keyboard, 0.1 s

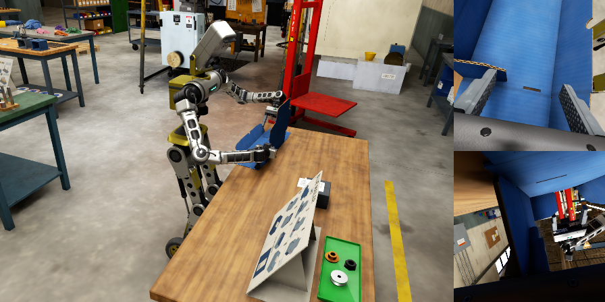R 283 826 1608, 45 24 86, -89 -1 46, 2. L 302 806 1870, -31 73 -61, -89 1 46, 80. Base. Camera 887, 2 47 88, 100 -4 0

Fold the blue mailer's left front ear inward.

R> x2 L> a14 r2 w18 i1
